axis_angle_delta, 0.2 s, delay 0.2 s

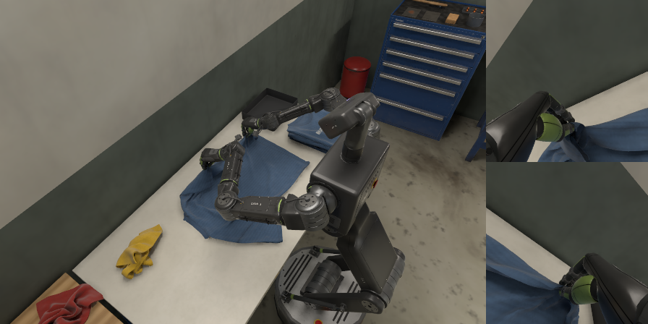R 654 -228 92, 31 0 -95, 95 0 31, 0, tips 15 38 126, 22 51 126, 4 50 126, -13 47 122, -27 49 110. L 650 79 135, 30 9 -95, -91 -28 -31, 0, tips 15 -40 125, 22 -53 126, 4 -51 126, -13 -47 122, -27 -48 109. Base. Camera -187 815 1294, 44 -53 -73, -80 -60 -6

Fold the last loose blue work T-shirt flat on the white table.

right position: -1.9 -0.1 -0.8; rotation: 0.01 -1.00 0.00 5.5; thumb: 0.2 2.2 -0.8; index: -0.2 -1.3 -0.5; middle: 0.0 -0.5 -0.3; ring: 0.0 0.1 0.0; little: 0.0 0.0 0.0
left position: -2.9 -0.2 -1.3; rotation: 0.23 -0.90 0.37 6.2; thumb: 0.2 -2.0 -0.8; index: -0.2 1.3 -0.5; middle: 0.0 0.5 -0.2; ring: 0.0 0.0 0.0; little: 0.0 0.0 0.0
base: 0.0 0.0 0.0
